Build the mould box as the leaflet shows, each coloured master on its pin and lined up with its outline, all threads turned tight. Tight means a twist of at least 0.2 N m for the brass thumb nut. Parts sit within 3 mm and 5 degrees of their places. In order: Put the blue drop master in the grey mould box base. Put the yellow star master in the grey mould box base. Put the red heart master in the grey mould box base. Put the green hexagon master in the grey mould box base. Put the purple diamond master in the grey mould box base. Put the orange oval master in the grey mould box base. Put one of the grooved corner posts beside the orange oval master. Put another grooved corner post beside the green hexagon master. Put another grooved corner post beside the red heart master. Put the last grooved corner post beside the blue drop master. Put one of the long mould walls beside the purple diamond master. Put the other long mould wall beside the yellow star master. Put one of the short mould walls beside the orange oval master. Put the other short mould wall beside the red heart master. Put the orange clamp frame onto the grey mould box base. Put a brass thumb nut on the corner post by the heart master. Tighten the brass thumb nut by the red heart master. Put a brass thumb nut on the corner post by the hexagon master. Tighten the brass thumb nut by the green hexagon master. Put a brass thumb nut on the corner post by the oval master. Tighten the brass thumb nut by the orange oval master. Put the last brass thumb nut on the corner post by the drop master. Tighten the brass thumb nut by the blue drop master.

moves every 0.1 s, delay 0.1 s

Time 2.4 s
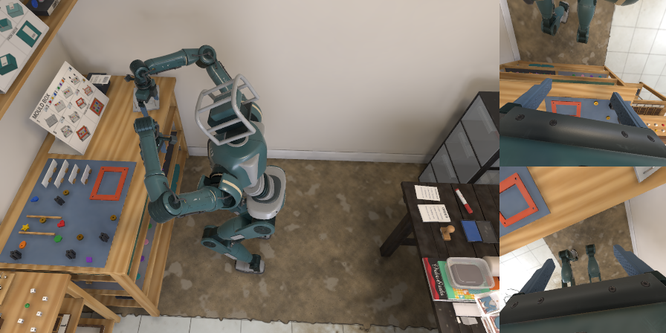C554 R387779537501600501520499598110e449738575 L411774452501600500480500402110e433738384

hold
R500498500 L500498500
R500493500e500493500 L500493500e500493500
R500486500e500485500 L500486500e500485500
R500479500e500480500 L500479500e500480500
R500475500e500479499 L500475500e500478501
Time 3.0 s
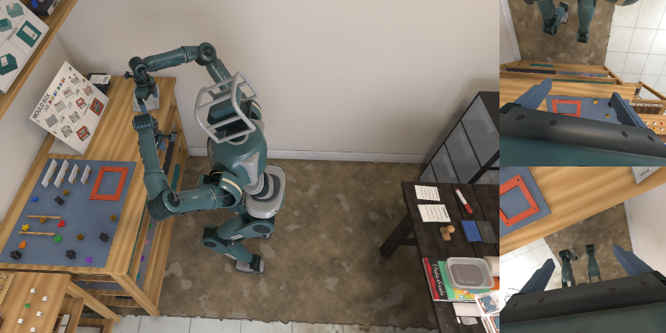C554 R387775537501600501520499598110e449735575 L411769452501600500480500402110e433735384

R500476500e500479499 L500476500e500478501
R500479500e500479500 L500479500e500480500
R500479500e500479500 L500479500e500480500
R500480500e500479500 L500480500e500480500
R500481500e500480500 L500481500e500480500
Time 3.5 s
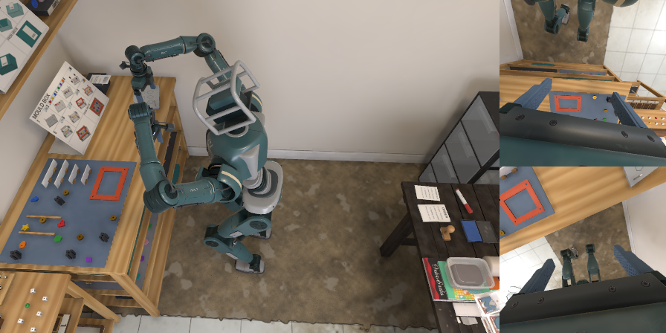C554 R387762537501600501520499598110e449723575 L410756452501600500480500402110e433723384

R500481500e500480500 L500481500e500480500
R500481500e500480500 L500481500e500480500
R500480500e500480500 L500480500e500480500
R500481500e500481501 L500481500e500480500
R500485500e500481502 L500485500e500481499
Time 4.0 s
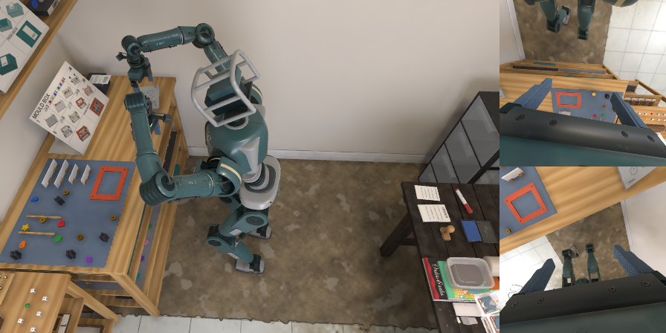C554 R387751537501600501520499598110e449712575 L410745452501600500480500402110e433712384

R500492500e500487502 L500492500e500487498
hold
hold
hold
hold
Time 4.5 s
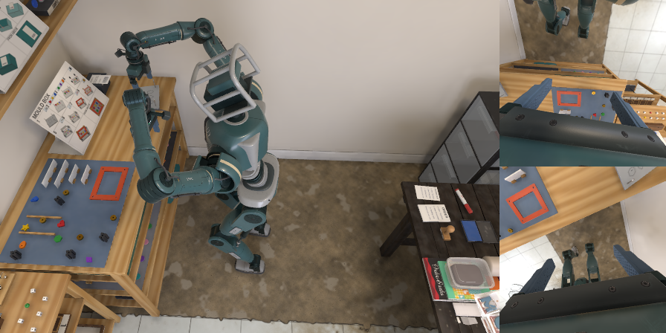C554 R387748537501600501521499598110e449706575 L410742452501600500480500402110e433706383

R507504506500502500500 L500512500500495500488
R513509514500503500500 L500528500500487500476
R517513520500504500500 L500545500500477500500
R519515522500505500500 L499557499500468500476e488518490
R521516523500506500500 L498563493500461500500e485526486
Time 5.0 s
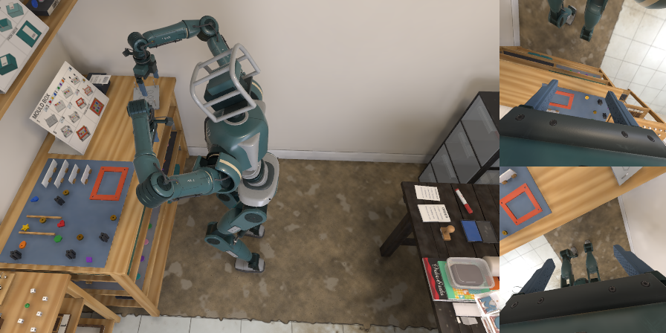C554 R393752544501600501525499597110e454708582 L411757452501600500506500400085e432709381

R523518526500506500500 L498563485501456500482e491528482
R525519528500506500500 L497556472501453500500e500536472
R527519529500507500500 L496546459500451500484e509548463
R527520529500507500500 L495532448500451500500e522558457
R527520529500507500500e527527528 L494518440499451500500
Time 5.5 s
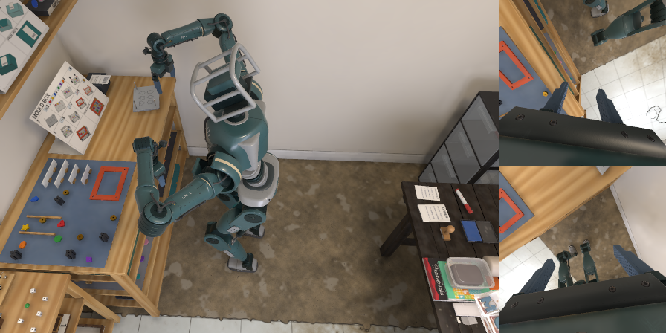C554 R406763559500600500537500593110e468714597 L409788437501600501580500440050e430728368

R528520529500507500500 L493508437499450500500
R527521530500507499500 L493501435499450500500
R525520528500507499500 L493499432499452500500
R524518526500506500500e525534517 L493499432499455500500e534543491
R521515523500505500500 L494499437499461499500e531525495
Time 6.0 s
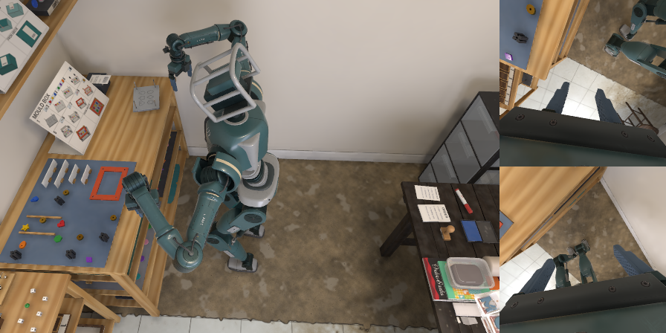C554 R421774574500600500549500587110e484730610 L405791402500600502596500528050e451761352

R518514521500505500500 L495499442498467499500e528509496
R515512518501505500500 L495498450498474500500e520501498
R515511516501504499500 L496498460499481500500e513498499
R510508512 L497498475499489500500e508498499
R504504505500501500500 L498498489499496500500
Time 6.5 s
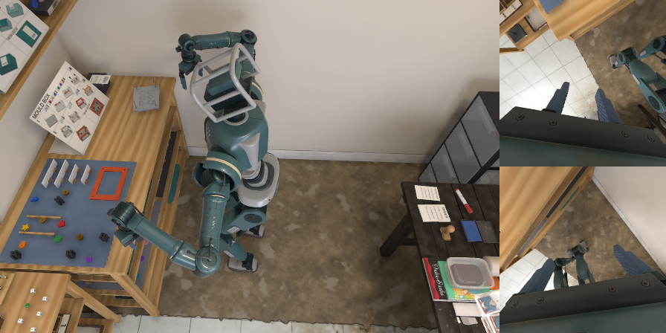C554 R430782585500600500556500583110e495745615 L403791376500600501569499572050e465768350

hold
L500499500500500500500
R500499500
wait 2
L499500500
Le502496499
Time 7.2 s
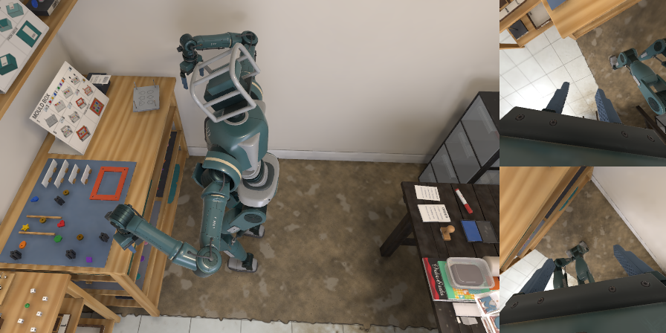C554 R431782585500600500557500582110e497747616 L403791374500600500568500573050e465768350

Le503492499
Le504490499
Le504490499
Le504490499
Le504490499
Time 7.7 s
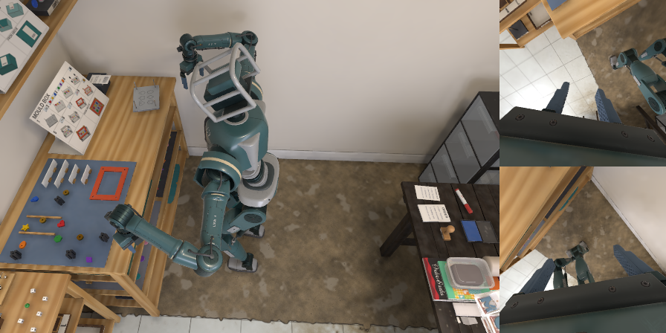C554 R431782585500600500557500582110e497747616 L403791374500600500568500573050e467764350

Le504490499
Re500500500 L500501500e505490500
Le506489501
Le505490500
Le504488501
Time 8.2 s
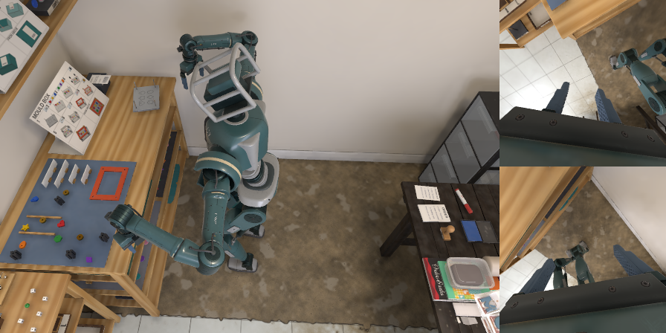C554 R431782585500600500557500582110e497747616 L403791374501600500568500573050e469758349

hold
Le503495500
hold
hold
hold
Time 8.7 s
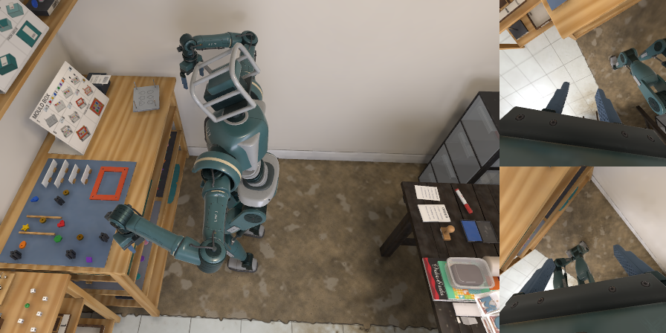C554 R431782585500600500557500582110e497747616 L403791374500600500568500573050e471754350

hold
B500501497
B501503491
B501506482
B502509474
B502512466
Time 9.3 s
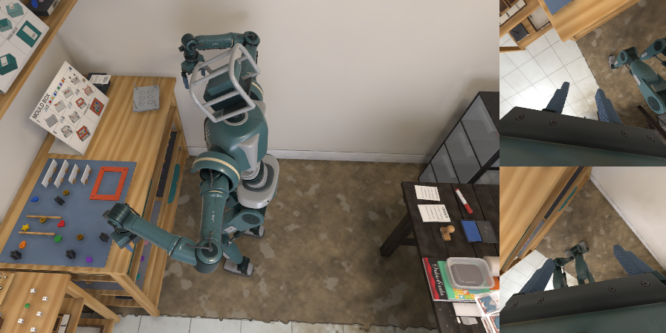C554 R433782586500600500559500581110e500747614 L399791376500600500570500571050e466754349

B503515458
B503517451
B504519445
B505521439
B506523433
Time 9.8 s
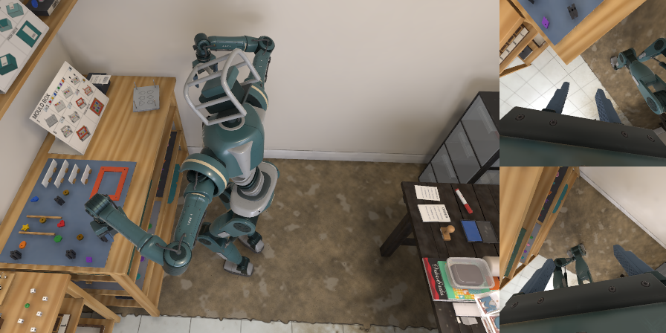C554 R448782587500600500572500569110e519747603 L379791385500600500581500559050e441754348

B506525429
B506526426
B506527423
B506527421
B507527420
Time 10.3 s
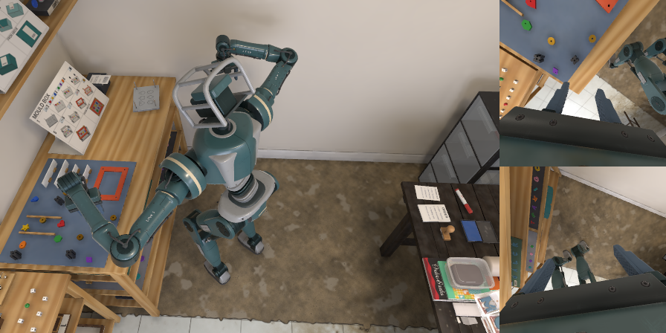C554 R472782582500600500588500547110e545747579 L350791408500600500594500534050e399754355

B507528419
B507528420
B506527422
B506526424
B506525427
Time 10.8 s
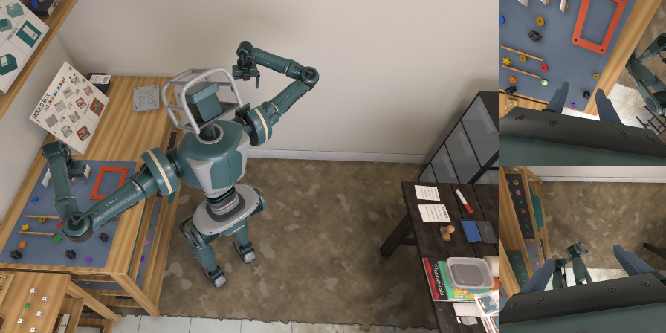C554 R496782570500600500598500518110e564747545 L327791441500600500600500504050e357754376

B506523432
B505522437
B504520442
B504518448
B503515455
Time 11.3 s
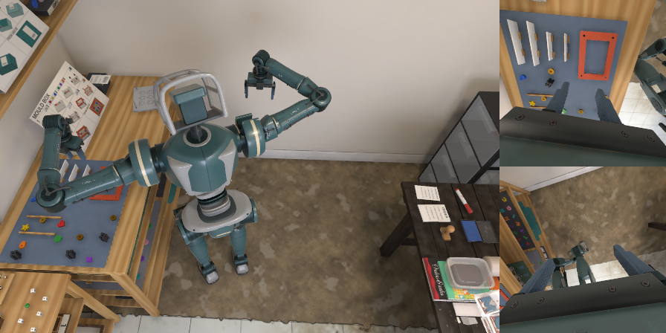C554 R513782555500600500600500492110e572747513 L316791474500600499598500478050e329754403

B502513463
B502510470
B502507478
B501505487
hold
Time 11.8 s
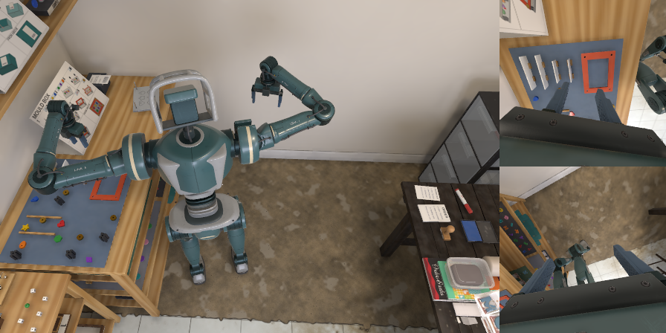C554 R520782545500600500598500479110e573747496 L314791492500600499594500465050e317754420

hold
hold
hold
hold
hold
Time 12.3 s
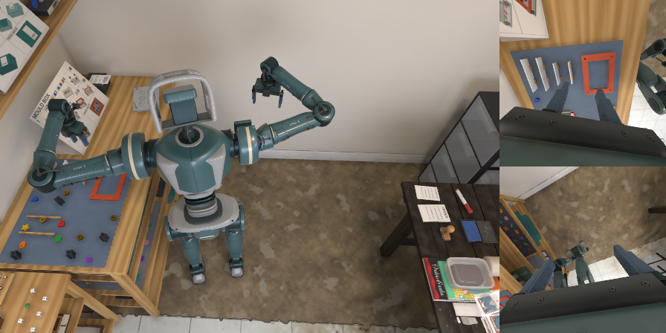C554 R520782545500600500598500478110e573747495 L314791493500600500593500464050e316754420

L490505494500493500491
L478511487500483500500
L467516480500471500500
L459520475500461500500
L457521474500455500500e508497486
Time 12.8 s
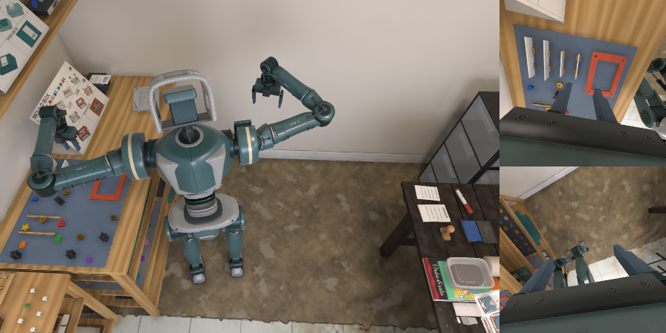C554 R520782545500600500598500478110e573747495 L303796486501600500600499497041e319752415

L458520475500452501500e505498492
L460519477500452501500e503499495
L462519477499452501500e501500498
L463518478499452501500
L464518478500453501500
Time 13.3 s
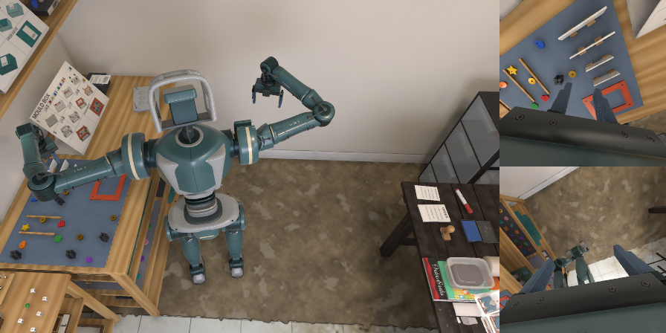C554 R520782545500600500598500478110e573747495 L281807473501600499563500578041e321751411

L463518477500453501500
L461519477500452501500
L459521476500452501500e492508513
L459524476500454501500
L464525479500462501500
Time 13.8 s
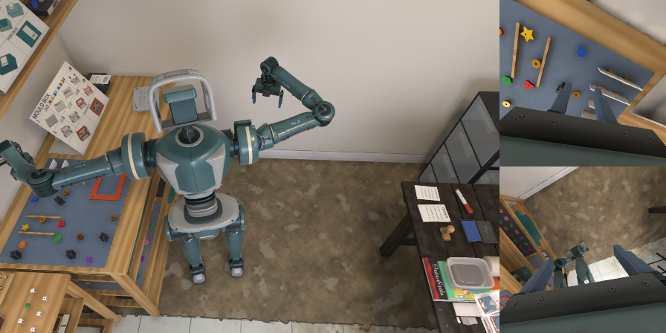C554 R520782545500600500598500478110e573747495 L259818460501600500477500597041e319752415

L472524484499472501500
L484520492500483501500
L494516497500492501500
L499510499
L500506500
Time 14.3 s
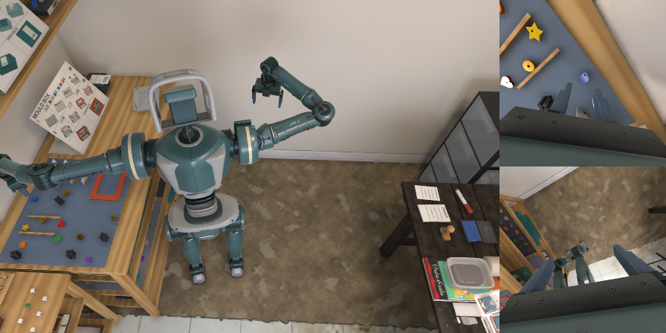C554 R520782545500600500598500478110e573747495 L248830454500600500441500581041e315756424

L500503501
hold
hold
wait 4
L501513501
L501526502
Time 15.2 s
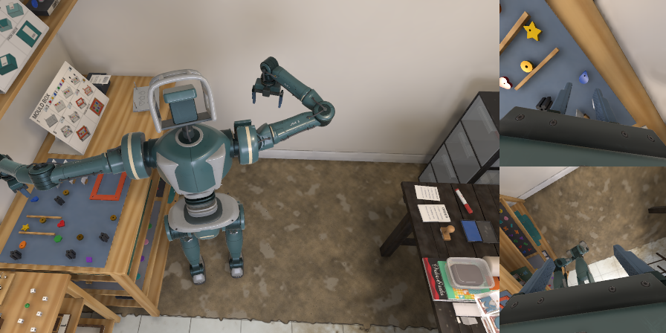C554 R520782545500600500598500478110e573747495 L248831454500600500442500581041e314756425

L500533504
L500533503500501500500
L500525502
L500515501
L500507500
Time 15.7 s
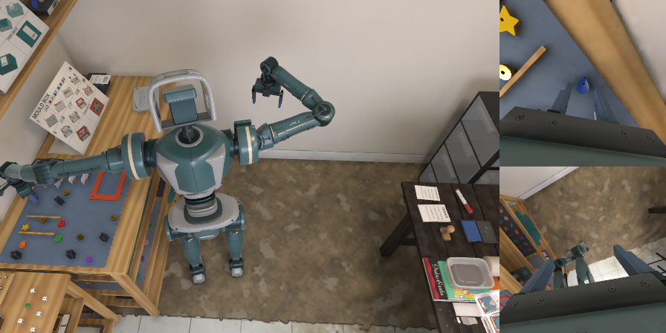C554 R520782545500600500598500478110e573747495 L249846455500600500442500582041e312759432

hold
hold
hold
L500499500500500500460
hold
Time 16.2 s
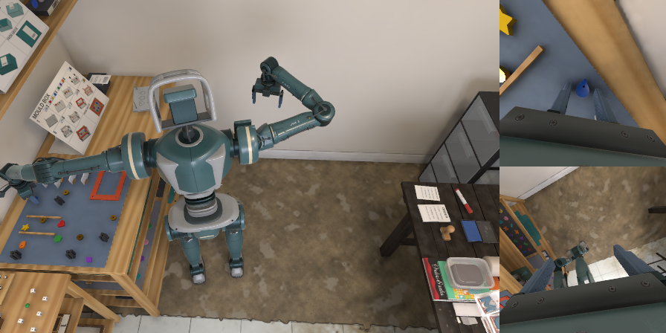C554 R520782545500600500598500478110e573747495 L249848455500600500442500582039e312760433

L500500500
hold
hold
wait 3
L500488500
L501474501
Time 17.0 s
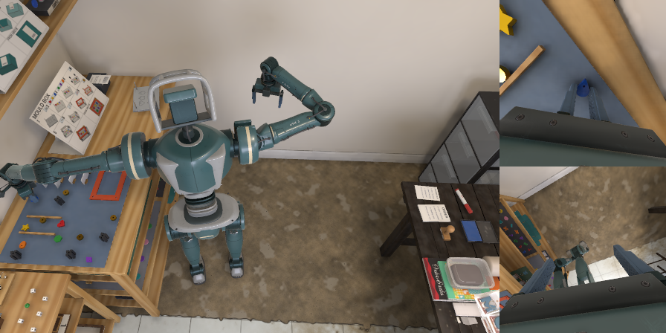C554 R520782545500600500598500478110e573747495 L249848455500600500442500582022e312760433

L504461504500501500500e506493478
L508455510500503500500
L519462525500506499500
L531474541500510499500
L537486551500512500500
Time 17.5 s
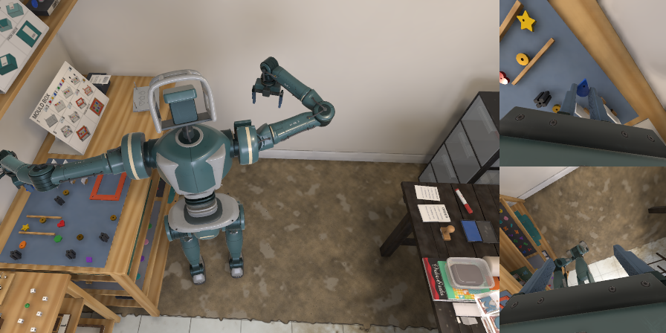C554 R520782545500600500598500478110e573747495 L253828461500600500447500585022e315756423

L539494553500513500500
L540499554500513499500
L540500555500513499500
L539499554500512499500
L537499550501511500500
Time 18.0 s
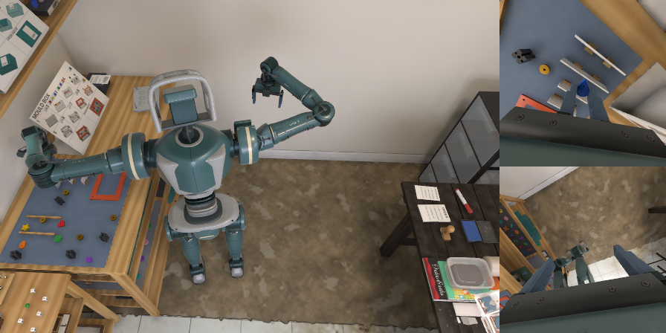C554 R520782545500600500598500478110e573747495 L274824490500600500469500595022e313756428

L530499540501508500500
L521500528500505499500
L511500515
hold
hold
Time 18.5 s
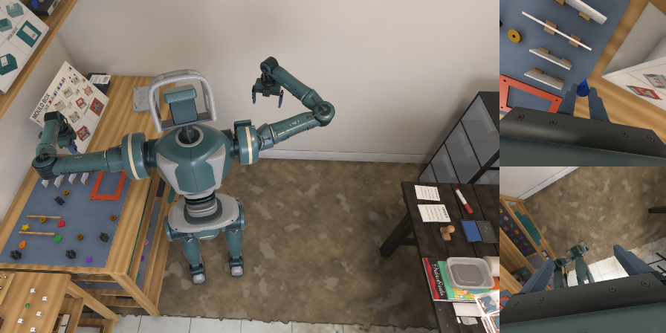C554 R520782545500600500598500478110e573747495 L288824509500600500482500598022e311759439

hold
B501500500
B507498497
B518495491
B532492485
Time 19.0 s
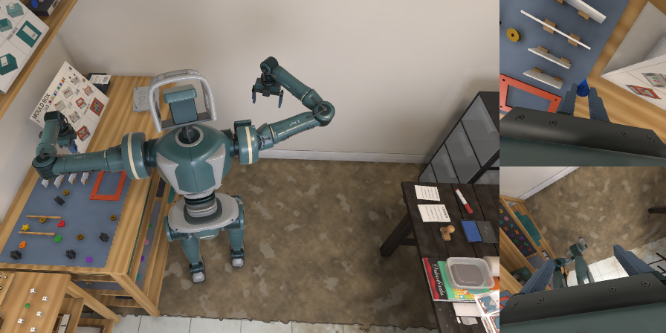C554 R521782545500600501597500477110e573747496 L289824510500600500482500598022e311759440

B543489480
B551486477
B556485474
B558484473
B557484473
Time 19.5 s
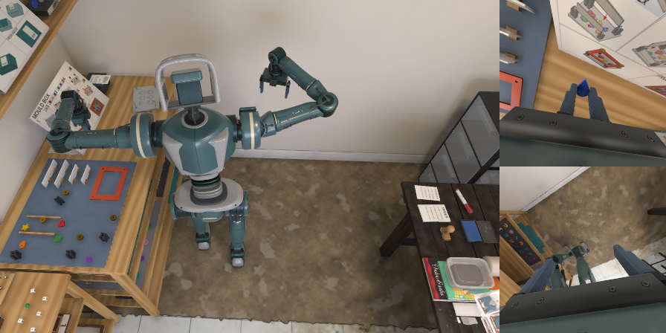C554 R531782564500600500595500470110e579747510 L297824547500600500489500599022e313759475

B552486476
B544488479
B534491484
B522495490
B509498496
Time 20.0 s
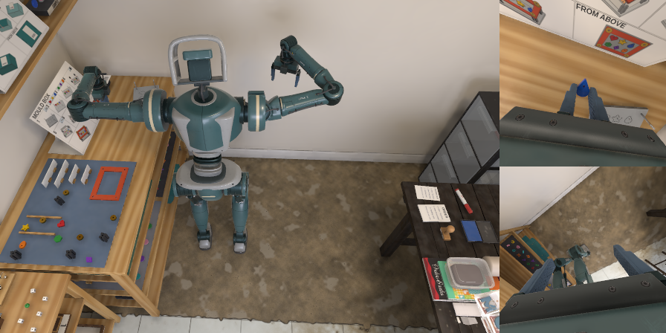C554 R544782584500600500592500462110e587747526 L309824588500600499498501600022e319759515

L499500499501500500500
hold
hold
hold
hold
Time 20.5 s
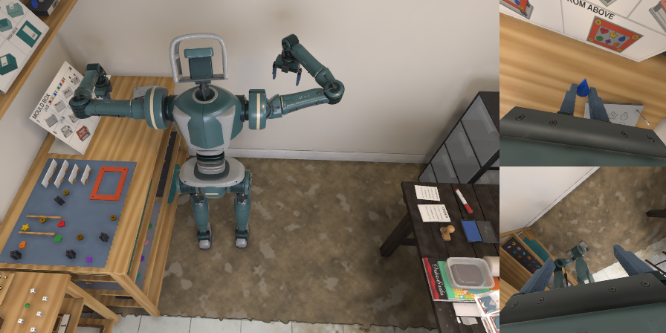C554 R545782586500600500592500461110e588747527 L310824591500600500499500600022e320759517

hold
L506493509500499500500
L514487521500498500500
L524489536500497500500
L531493547500496500500
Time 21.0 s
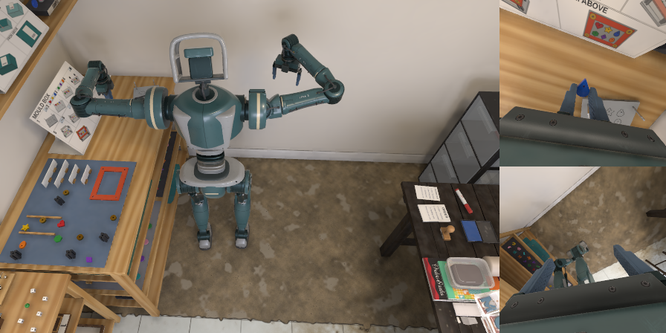C554 R545782586500600500592500461110e588747527 L313821595500600500497500600022e320760521

L535497553500495501500
L536499554500495501500
L536501553500495501500
L534504551500495501500
L528508543501496500500
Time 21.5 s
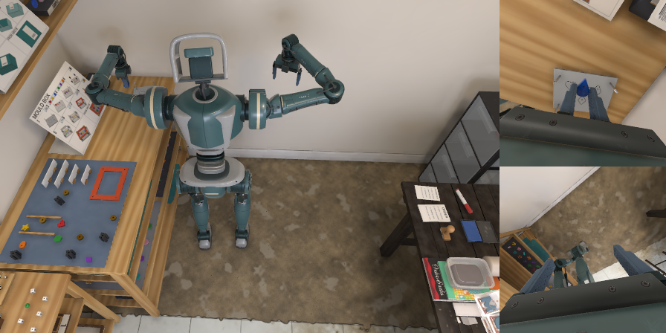C554 R545782586500600500592500461110e588747527 L331819624499600499488500599022e328767549

L521511532501497500500
L512513517
L504513506
L500511501
L500507500
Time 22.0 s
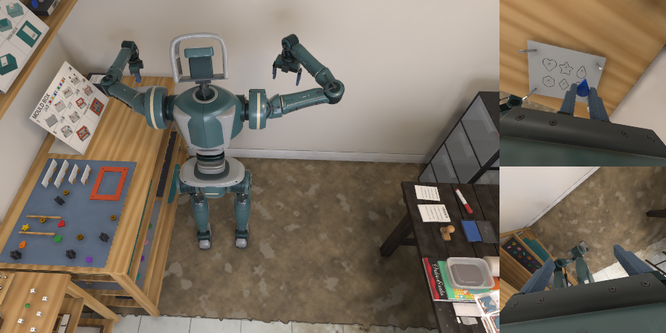C554 R545782586500600500592500461110e588747527 L341825638499600500484500599022e337770564

L500503500
hold
hold
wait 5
L500511497e498500498
L499522495500499500500
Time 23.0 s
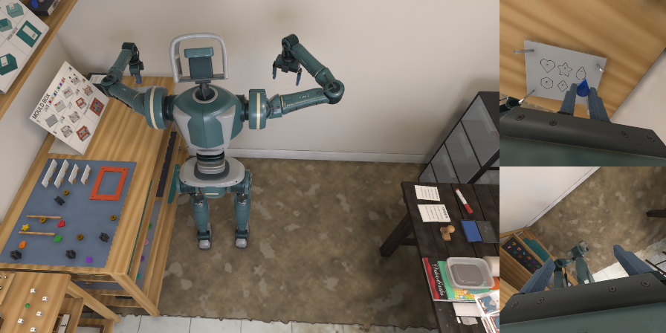C554 R545782586500600500592500461110e588747527 L341827638499600500484500599022e337771564

L499526496
L500525499
L500519500
L500513500
L500509500
